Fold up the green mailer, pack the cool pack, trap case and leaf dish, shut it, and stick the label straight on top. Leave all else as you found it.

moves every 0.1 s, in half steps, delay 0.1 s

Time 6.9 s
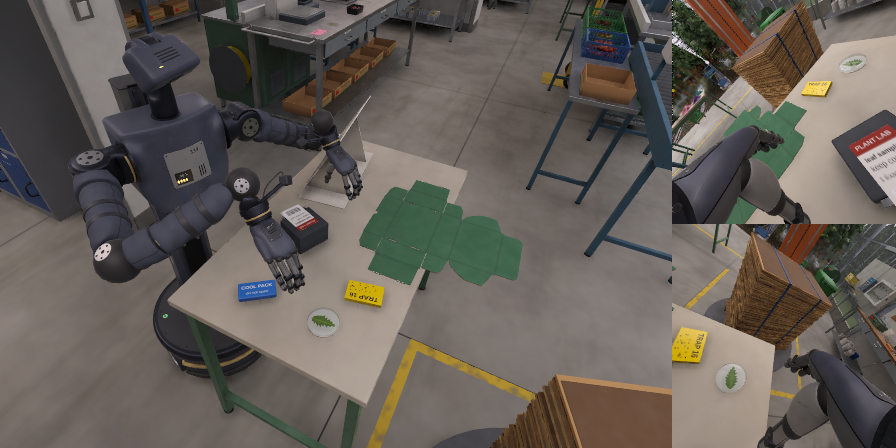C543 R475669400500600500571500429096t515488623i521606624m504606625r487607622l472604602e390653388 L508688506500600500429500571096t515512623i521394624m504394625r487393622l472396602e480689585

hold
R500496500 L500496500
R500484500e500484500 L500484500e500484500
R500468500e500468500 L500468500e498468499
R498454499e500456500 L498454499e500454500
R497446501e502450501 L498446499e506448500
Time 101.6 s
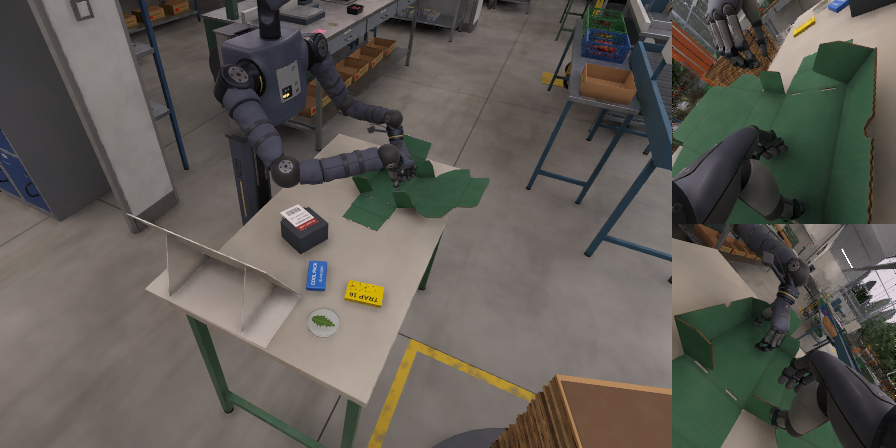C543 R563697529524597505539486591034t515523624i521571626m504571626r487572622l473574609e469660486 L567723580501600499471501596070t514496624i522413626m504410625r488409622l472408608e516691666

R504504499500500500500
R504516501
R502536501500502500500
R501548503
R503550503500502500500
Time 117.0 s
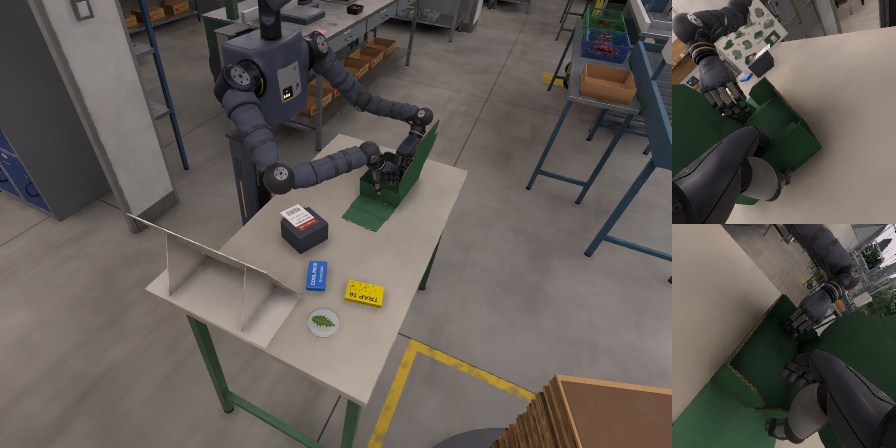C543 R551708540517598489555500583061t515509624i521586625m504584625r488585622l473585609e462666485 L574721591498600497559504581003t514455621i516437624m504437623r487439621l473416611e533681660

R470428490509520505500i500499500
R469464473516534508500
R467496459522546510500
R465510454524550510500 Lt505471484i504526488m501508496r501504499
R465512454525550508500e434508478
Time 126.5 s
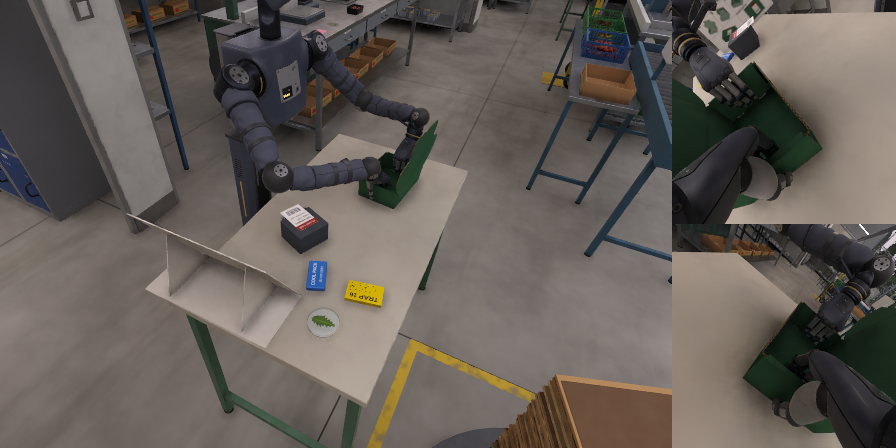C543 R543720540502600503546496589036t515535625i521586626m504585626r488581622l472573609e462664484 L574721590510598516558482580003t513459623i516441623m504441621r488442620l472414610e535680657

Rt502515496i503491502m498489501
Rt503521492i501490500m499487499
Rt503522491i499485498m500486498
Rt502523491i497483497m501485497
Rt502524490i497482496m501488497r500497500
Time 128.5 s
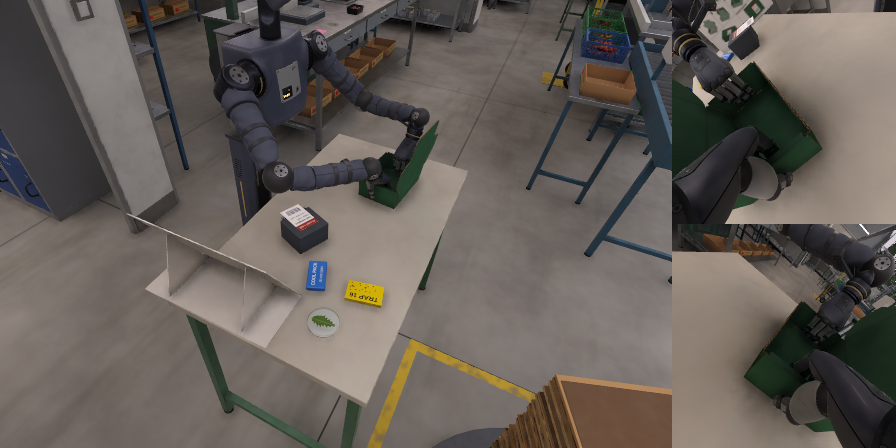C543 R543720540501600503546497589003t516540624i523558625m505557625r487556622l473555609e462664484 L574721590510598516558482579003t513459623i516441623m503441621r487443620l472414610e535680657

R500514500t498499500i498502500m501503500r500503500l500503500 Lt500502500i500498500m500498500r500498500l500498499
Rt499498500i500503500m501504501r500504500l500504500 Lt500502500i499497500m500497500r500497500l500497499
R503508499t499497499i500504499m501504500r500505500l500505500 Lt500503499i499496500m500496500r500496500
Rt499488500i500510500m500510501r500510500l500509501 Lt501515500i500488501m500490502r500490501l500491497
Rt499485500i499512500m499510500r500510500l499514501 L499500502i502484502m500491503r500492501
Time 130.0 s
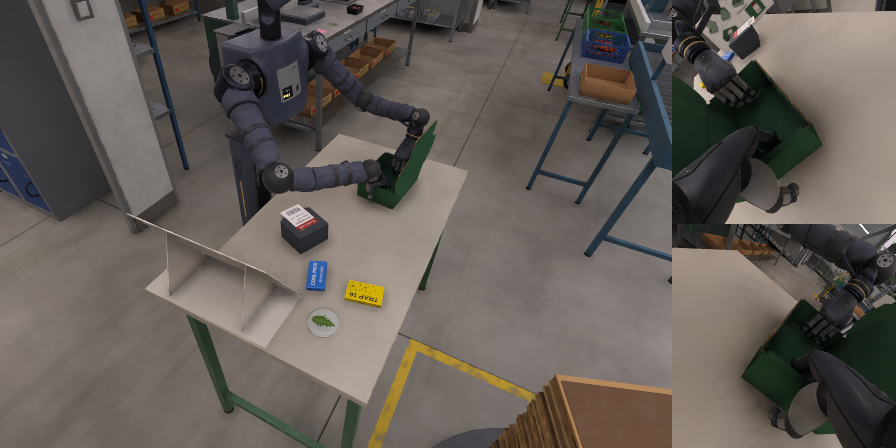C543 R543722540501600503546496589034t515522624i521571625m504571625r487572622l472574610e462665484 L574721590509598516557482580037t515478624i523422625m504429625r487428622l472414609e535680657

R501450498497502501500 L496458501492498506500i500496501l500507500
R501432498497504501500 L496436499487496506500i498504500l500507500
R498428499497504501500e506462481 L496428499485496508500i498510499
R497432495497504501500 L501430503485496508500i498510499
R498440489497504501500 L506438506485494508500e505494504
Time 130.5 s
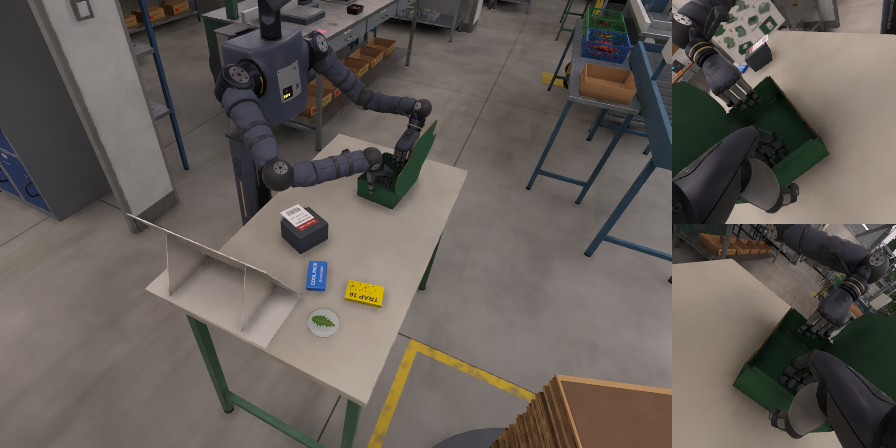C543 R543710540501600502548498588034t515522624i521571625m504571625r487572622l472574610e463659481 L573710589504600507556492582037t515478624i522422626m504429625r487428622l472425609e536678659

R498462476497504501500 L517462512490494505500
R496486467499506502500 L526488517497494503500
R498500474 L521500513
R499502489 L509502505500498500500
hold
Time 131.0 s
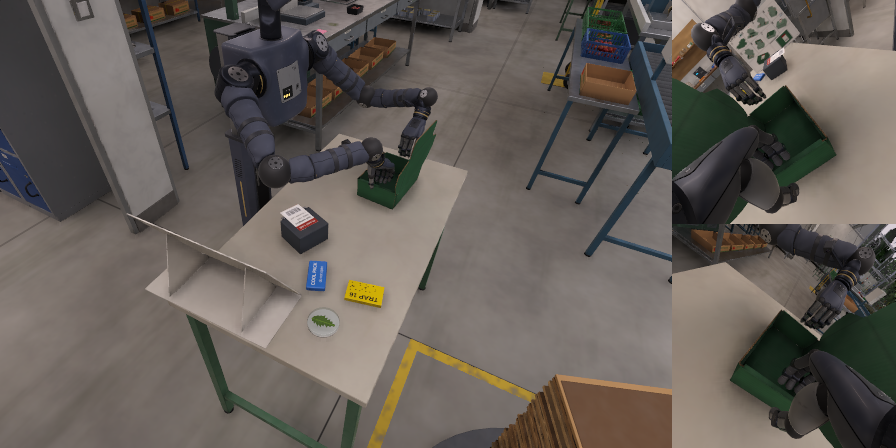C543 R542701534500600500552500586034t515522624i521571625m504571625r487572622l472574610e461654477 L577701592500600500553500585034t515478624i521428625m504429625r487428622l472426609e538676660

hold
hold
hold
R500502500
hold
hold
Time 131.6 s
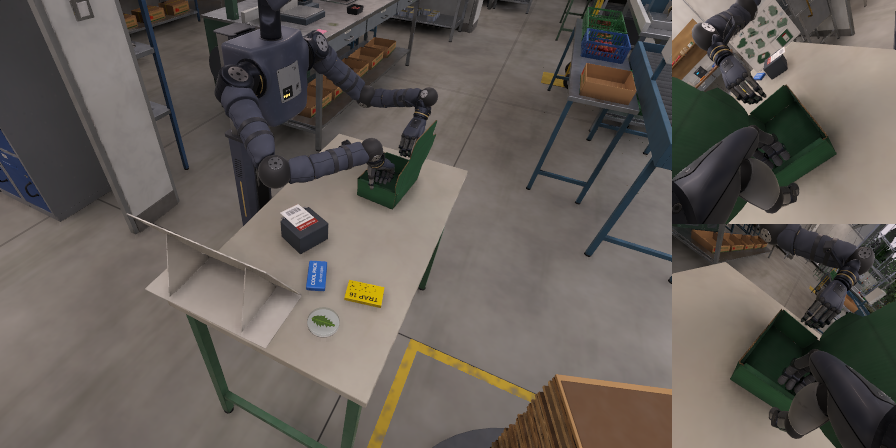C543 R542701534500600500552500586034t515522624i521571625m504571625r487572622l472574610e461654477 L577701592500600500552500585034t515478624i521428625m504429625r487428622l472426609e538676660

hold
R498512499 L500506500
R498526499 L498512499
R498532499 L499516497
R499530497 L499514497
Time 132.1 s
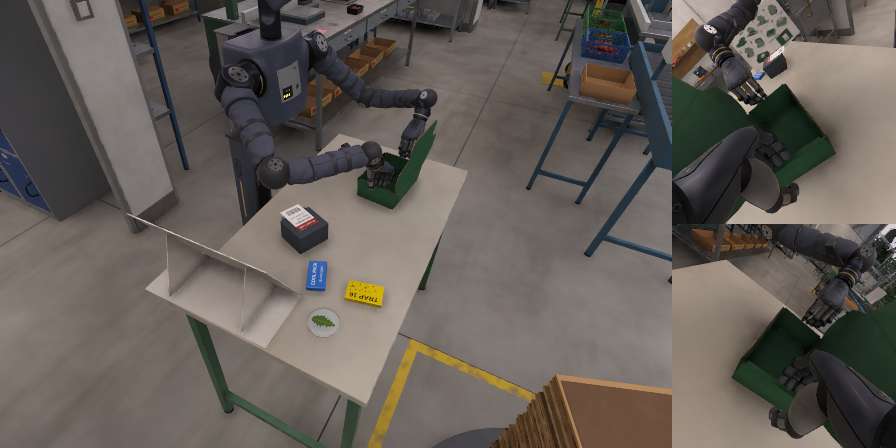C543 R542704534500600501552499586034t515522624i521571625m504570624r487572622l472574610e461655478 L577703592500600500552500585034t515478624i521428625m504429625r487428622l472426609e537677660

R496540494m500503502 L498510499
R494546492m500504504
R494546492m499506506 Lm500499501
R493542489 L503506497502500501500m500498501
Rm499509509
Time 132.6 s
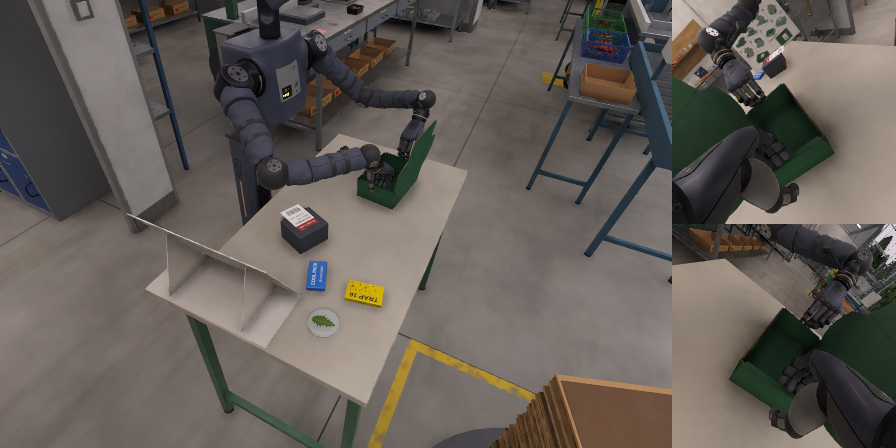C543 R543706535503600502552497586032t515522624i521571625m504566619r487572622l472574610e460657478 L576704592500600499552500585034t515478624i521428625m504429625r487428622l472426609e537677660

Rm499511509
Rm499511510
Rm499513510 Lm500498501
R493532489m499514510 L505514497
R495522490 L505526497
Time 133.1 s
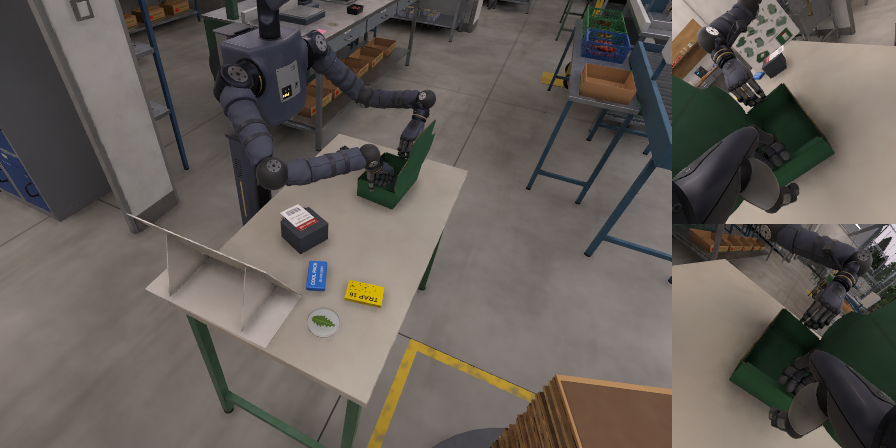C543 R542706535504600502551496586032t515522624i521571625m504566621r487572622l472574610e460657478 L576704592500600499552500585034t515478624i521428625m504429625r487428622l472426609e537677660

R496512492m500514508 L506538500
R499506496m500513506 L508548503m499496502
R503506499m500511504 L507550504m499495503
R505508504 L508548507i499497502m499493504
Li500496503m499491505
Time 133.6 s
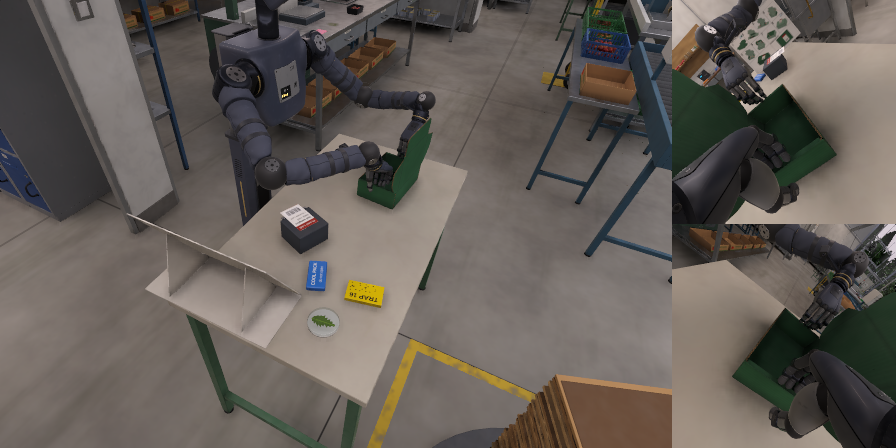C543 R541704534501600501552499585037t515522624i521571625m504576629r487572622l472574610e460656478 L576705591500600497552503585030t515478624i521432624m504433622r487428622l472426609e536678660

Rm500496497 Li500495503m499490505
R509504499i500501500m500492496 Li500494503m499490506
R509494499m500492496 L507534504m499489505
R509478499 L505516504i500493502m499488505
R507478498 L504496499m499488505
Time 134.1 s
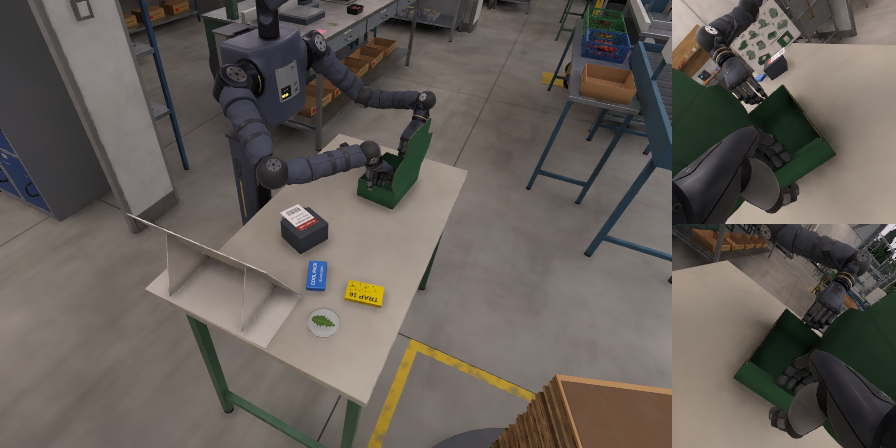C543 R541703534500600500552500586035t515522624i521571625m504572626r487572622l472574610e461656478 L577705592500600497552503585032t515478624i521430626m504431624r487428622l472426609e536678661

L503478499
R501498498 L499476497i500501500
Li500503499m501505498
L498496499i500503499m501508497
Li500502499m501507497
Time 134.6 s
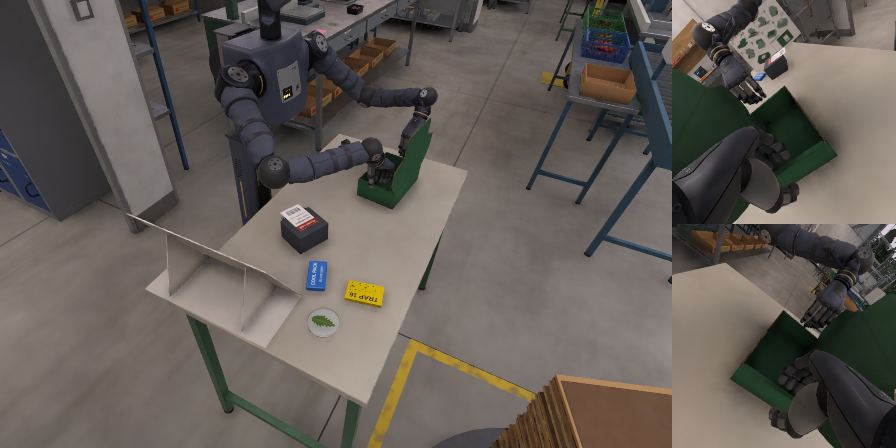C543 R542700534500600500552500586035t515522624i521571625m504572625r487572622l472574610e461655477 L577701592500600500552500585037t515478624i521427626m504423628r487428622l472426609e538676660

L502500501
Lm500502499
R495494496500502500500t500494500i500507500m500507500r500507500l500507500 L501492504500498500500
R483474482500510500500t500485500i500515500m500515500r500514500l500515500e481482481 L501470515500490500500
R468460464500518500500t500478500i500522500m500521500r500520500l500520497e455472464 L504452531500480500500
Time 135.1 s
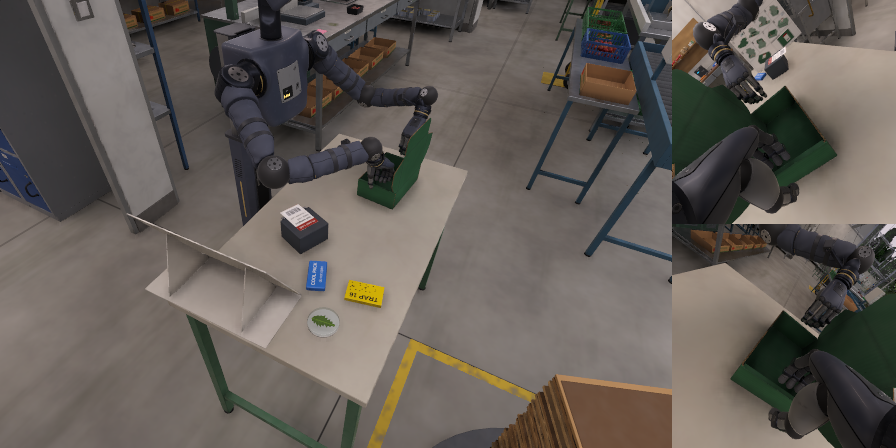C543 R541700533500600500553500585042t515519624i521575625m504576625r487576622l472578610e461654477 L577699592500600500551500586034t515478624i521429625m504429625r487428622l472426609e538676661

R447472444500530500500t500480500i500519500m500519500r500519500l500516496 L505456554500466500500
R433490429500538500500 L506468570500456500500
R430498419500538500500 L508474577500452500500
R435498417500538500500 L510476577500450500500
R442500415500536500500 L510478575500452500500e459496558
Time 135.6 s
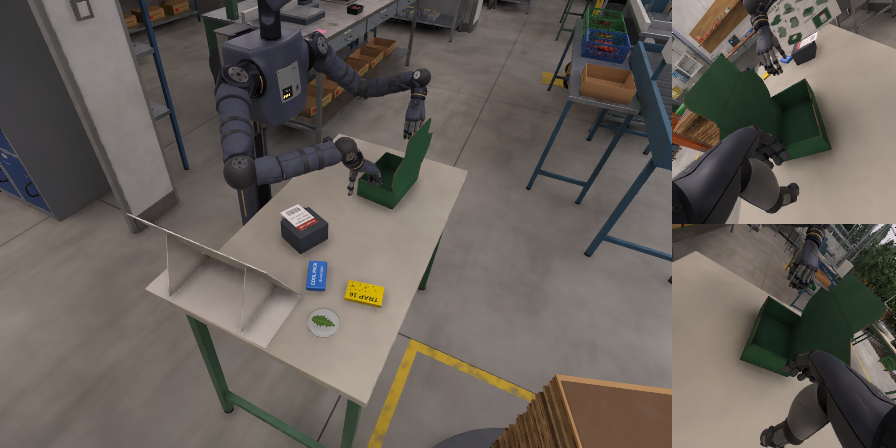C543 R526694516500600500576500565086t515496624i521597625m503597626r487597622l472598606e440649467 L579689609500600500517500598034t515478624i521429625m504429625r487428622l472426609e533674675

R448500411500532500500 L510482563500460500500
R452502406500530500500 L505490535500478500500
R457502403499528502500
R461502402499528502500 L501500498502500501500
R462504401500526500500
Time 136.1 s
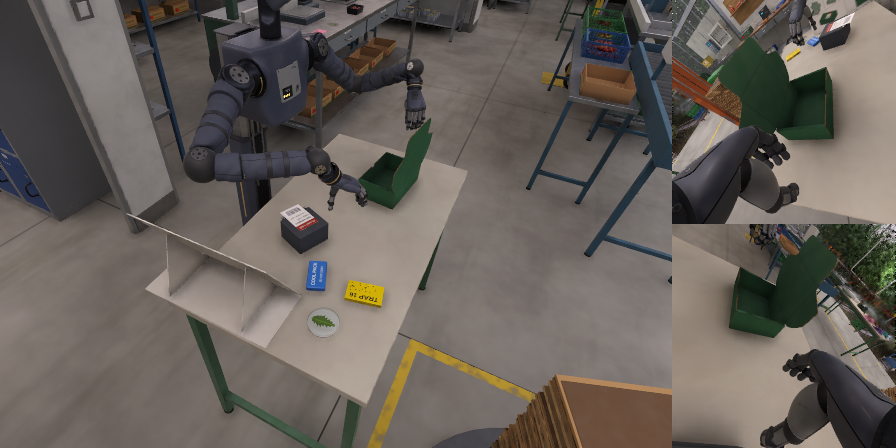C543 R513694491500600500591500541087t515496624i521597625m503597626r487597622l472598606e416642463 L581686619500600500494501600034t515478624i521429625m504429625r487428622l472426609e526674685

R461502402500526500500
R459502404500526500500
R461506402500526500500
R463514403500526500500
R464528407500526500500
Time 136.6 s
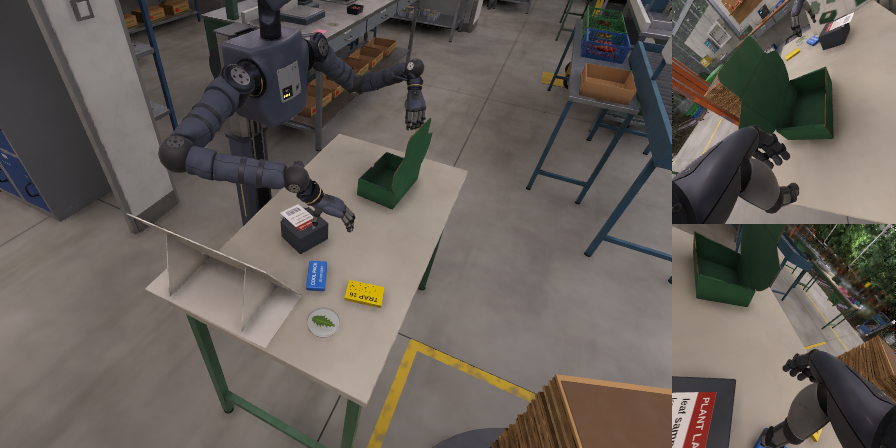C543 R502695465500600501599500517087t515496624i521597625m503597626r487597622l472598606e401635465 L581686619500600500494500600034t515478624i521429625m504429625r487428622l472426609e526673684

R464540412499524502500
R467552417499522502500
R474562432498518499500
R484572461498512499500e509512499
R492568485
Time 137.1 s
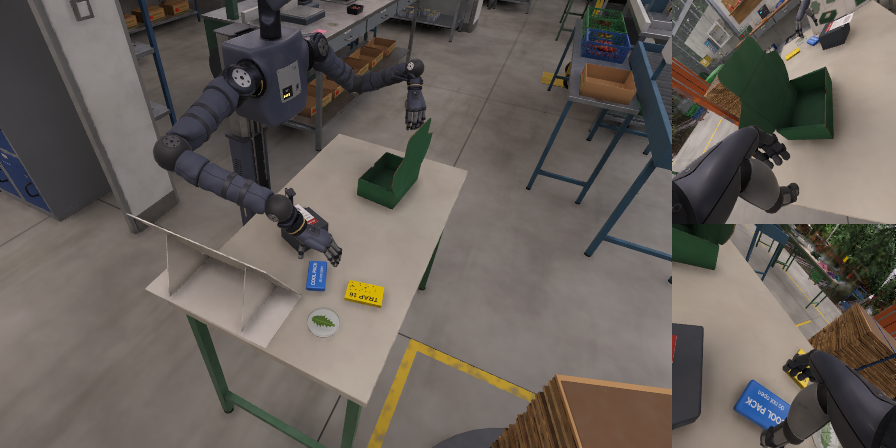C543 R493708444500600500600500497087t515496624i521597625m503598626r487597622l472598606e398635466 L581686619500600500494500600034t515478624i521429625m504429625r487428622l472426609e526673684

R499540496
hold
hold
hold
hold
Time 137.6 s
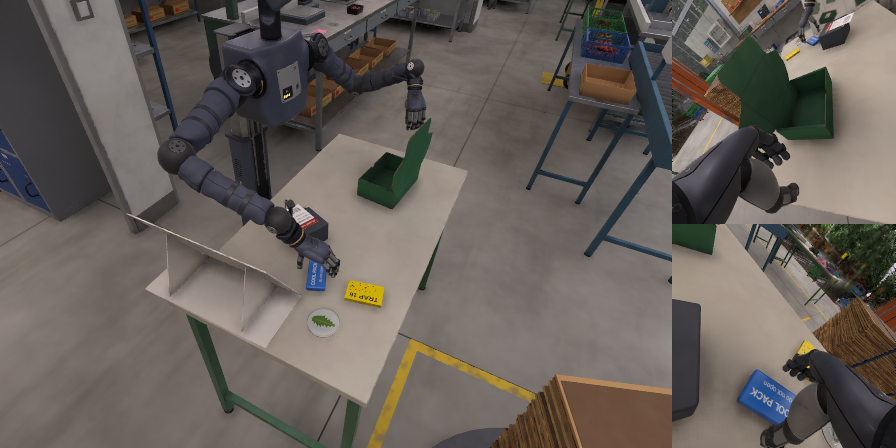C543 R493716443500600500600500496087t515496624i521597625m503598626r487597622l472598606e400637465 L581686619500600500494500600034t515478624i521429625m504429625r487428622l472426609e527674684

hold
R502498501
hold
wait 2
R501514498t500506500i500495500m501496500r500497499l500498501
R501528498
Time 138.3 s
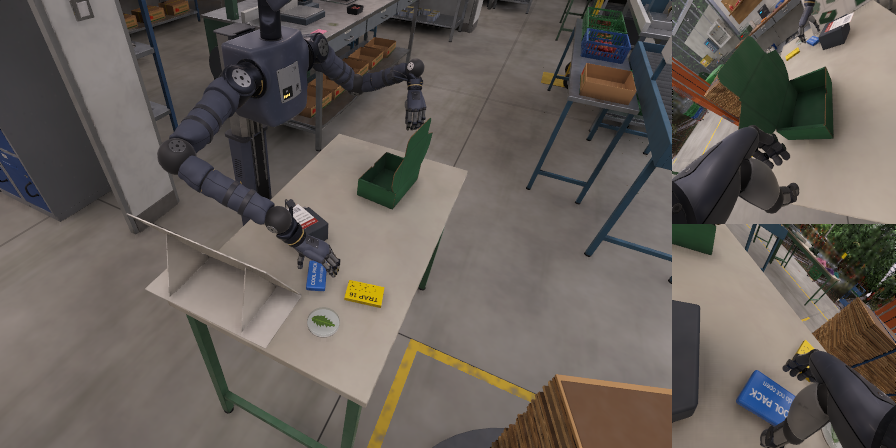C543 R493716443500600500600500496086t515496624i521597625m504597626r487597622l472598606e400637465 L581686619500600500494500600034t515478624i521429625m504429625r487428622l472426609e527674684

R501534498t500506500i500496500m500496500r500496500l500498501
R501530498500498500500t500502500i501500500m500500499r500496500l500496502
R500520500t500509501i500496501m500498500
Rt500501500i500498500m500497500
Rt500506500i500497500m500498500
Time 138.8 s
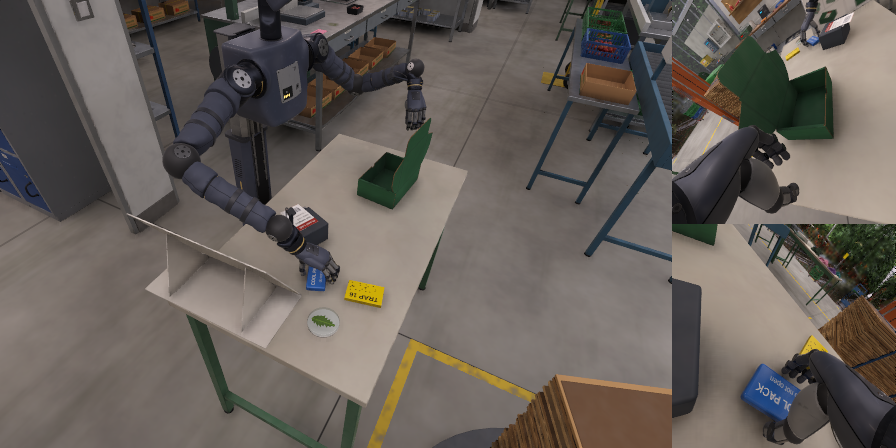C543 R494723443500600500600500497071t515506625i521591626m504593625r487591621l472593608e402640465 L581686619500600500494500600034t515478624i521429625m504429625r487428622l472426609e527674684

Rt500497500i500500499m500498500
Rt500502500i500498500m500496500r500495500l500493501
Rt500504500i500496500m500495500
Rt500503500i500495500m500495500r500495500l500493501
Rt500504500i500496500m500495500r500495500l500495500
Rt500503500i500495500m500495500r500495500l500495500
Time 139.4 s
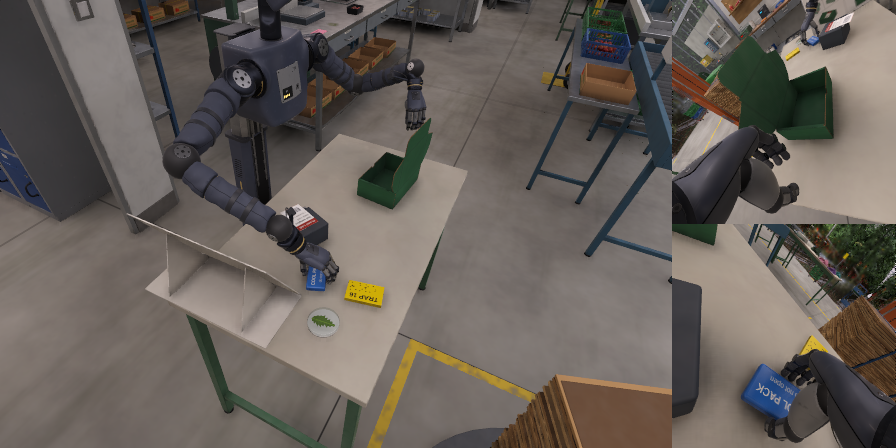C543 R493723443500600500600500497061t515509625i521585625m504586625r487586621l472585609e402640465 L581686619500600500494500600034t515478624i521429625m504429625r487428622l472426609e527674684

Rt500503500i500495500m500495500r500495500l500496500
Rt500504500i500495500m500495500r500495500l500495500
Rt500499500i500501500m500495500r500495500l500495500
Rt500505500i500498500m500500499r500499500l500499500
Rt500512499i500495500m500500499
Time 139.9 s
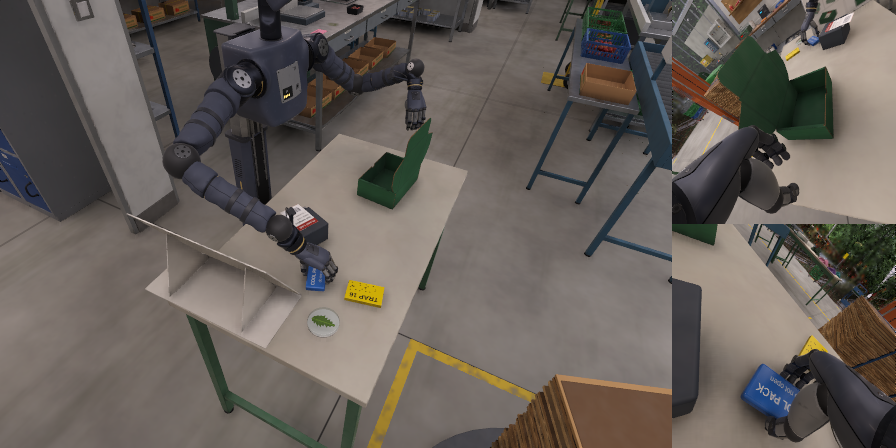C543 R493723443500600500600500497056t515510625i521581626m504580625r487579622l473577609e402640465 L581686619500600500494500600034t515478624i521429625m504429625r487428622l472426609e527674684

Rt500517498i500492499m500499499r500499500
Rt500515498i500493499m500497500
Rt500515498i500491499m500494500l500499500
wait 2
R500464500m500495499
R500428500
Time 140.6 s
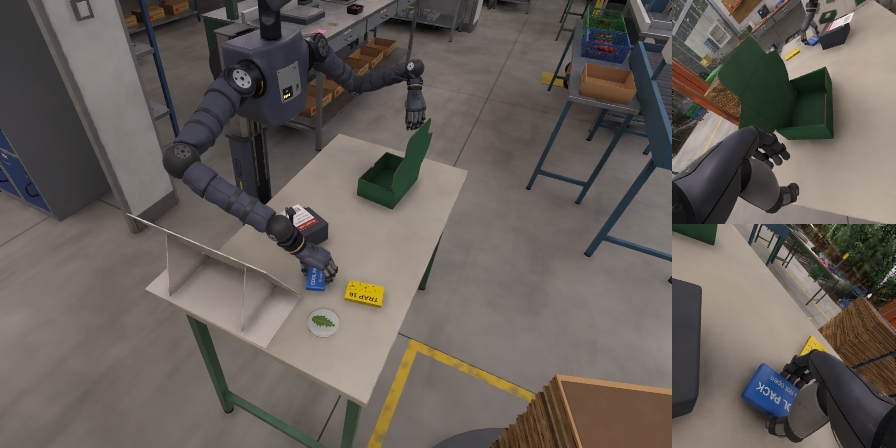C543 R493722443500600500600500497053t515512624i521581625m504580625r487580622l473577609e402640465 L581686619500600500494500600034t515478624i521429625m504429625r487428622l472426609e527674684

R500408500 L499500502
R502410507
R509414522500494500500
R519426544502488501500
R527454570502480501500
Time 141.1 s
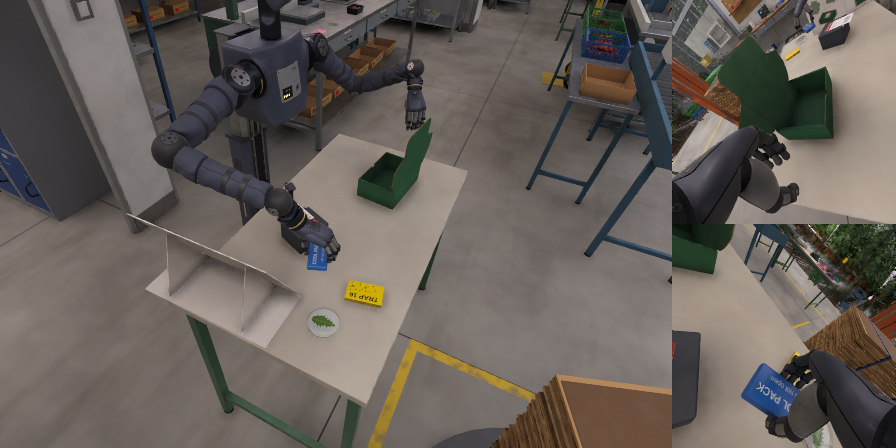C543 R495699446500600500600500500053t515512624i521580625m504580625r487580622l473577609e397633465 L581686619500600500494500600034t515478624i521429625m504429625r487428622l472426609e526674684

R533480589500476500500
R538494599500474500500
R540496600500474500500
R540498600500474500500e541518493
R538498599502474501500e547516493
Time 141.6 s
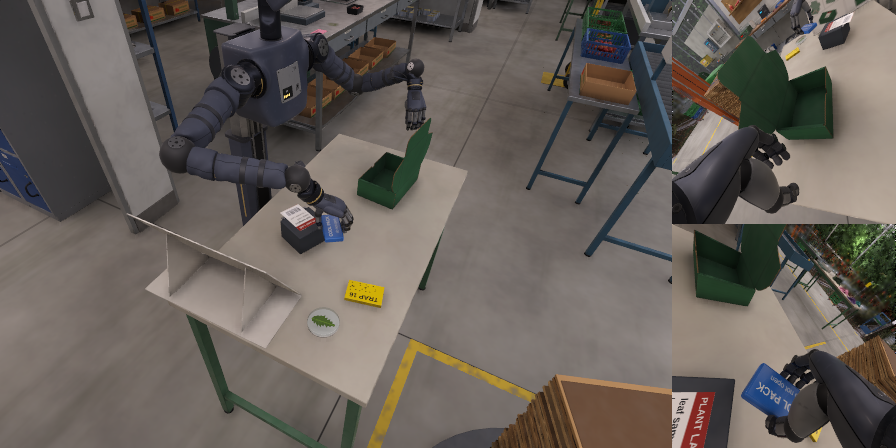C543 R504695470500600500598500522053t515512624i521580625m504580625r487580622l473577609e402635464 L581686619500600500494500600034t515478624i521429625m504429625r487428622l472426609e526674684

R538496599503472499500e554522495
R540498600501472498500
R541498598500474500500
R543498597500474500500
R546498596500474500500
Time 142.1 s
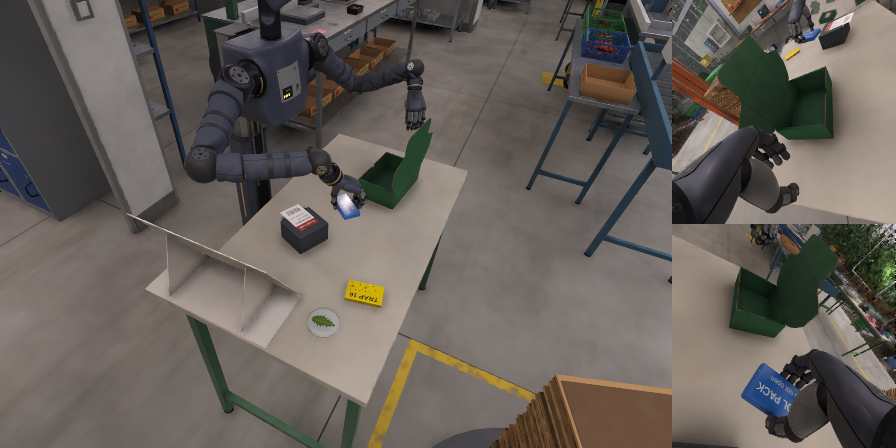C543 R515695497500600500589500546053t515512624i521580625m504580625r487580622l473577609e416641463 L581686619500600500494500600034t515478624i521429625m504429625r487428622l472426609e526673684

R548498596500474500500
R551500593500476500500
R553500592501476498500
R556500591501476498500e594516528
R557500589500476500500
